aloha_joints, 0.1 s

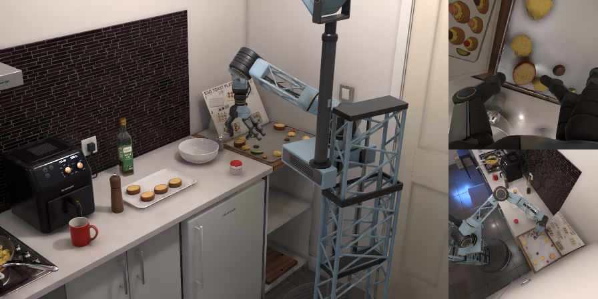R joints -38 65 -51 89 59 55 109, 803 78 66, 1 0 -100, -79 -62 -1, 70, tips 0 -48 176, 30 125 157, 0 45 178, -30 124 158. Torso joints 655. Camera -1778 1578 1354, 80 -43 -42, -48 -88 0
[-0.663, 1.134, -0.897, 1.553, 1.026, 0.968, 1.911, 0.46, 0.000, -0.048, 0.176, 0.030, 0.125, 0.157, 0.000, 0.045, 0.178, -0.030, 0.124, 0.158, 0.655]

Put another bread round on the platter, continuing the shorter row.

[-0.667, 1.142, -0.901, 1.552, 1.035, 0.969, 1.936, 0.46, 0.000, -0.048, 0.176, 0.030, 0.124, 0.157, 0.000, 0.045, 0.178, -0.030, 0.125, 0.158, 0.656]
